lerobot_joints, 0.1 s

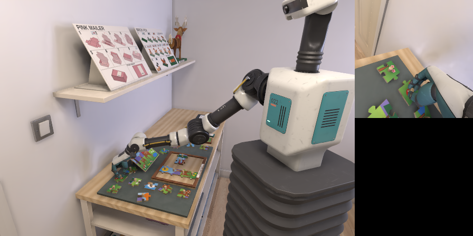R joints 30 29 45 29 -42 -8, 533 -526 38, 0 0 -100, 97 -26 0, 4, tips 15 36 124, 24 54 126, 6 56 125, -10 40 62, -21 39 56. Torso joints 431. Base. Camera 573 502 742, -30 -88 -36, -95 32 1
{"j1.pos": 29.5, "j2.pos": 28.5, "j3.pos": 45.2, "j4.pos": 29.3, "j5.pos": -42.0, "j6.pos": -7.5, "grip.pos": 4, "thumb_x.pos": 15.3, "thumb_y.pos": 36.2, "thumb_z.pos": 124.2, "index_x.pos": 24.0, "index_y.pos": 54.1, "index_z.pos": 125.8, "middle_x.pos": 6.3, "middle_y.pos": 56.1, "middle_z.pos": 125.5, "ring_x.pos": -9.8, "ring_y.pos": 40.0, "ring_z.pos": 62.5, "little_x.pos": -21.0, "little_y.pos": 39.3, "little_z.pos": 56.2, "t1.pos": 431.0, "forward.pos": 0.0, "left.pos": 0.0, "turn_left.pos": 0.0}

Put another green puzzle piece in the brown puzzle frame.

{"j1.pos": 26.2, "j2.pos": 29.8, "j3.pos": 52.8, "j4.pos": 28.4, "j5.pos": -46.0, "j6.pos": -3.4, "grip.pos": 0, "thumb_x.pos": 16.1, "thumb_y.pos": 42.3, "thumb_z.pos": 122.5, "index_x.pos": 23.0, "index_y.pos": 50.4, "index_z.pos": 124.6, "middle_x.pos": 6.2, "middle_y.pos": 53.9, "middle_z.pos": 124.1, "ring_x.pos": -9.8, "ring_y.pos": 40.1, "ring_z.pos": 61.0, "little_x.pos": -21.0, "little_y.pos": 39.3, "little_z.pos": 54.8, "t1.pos": 431.0, "forward.pos": 0.0, "left.pos": 0.0, "turn_left.pos": 0.0}
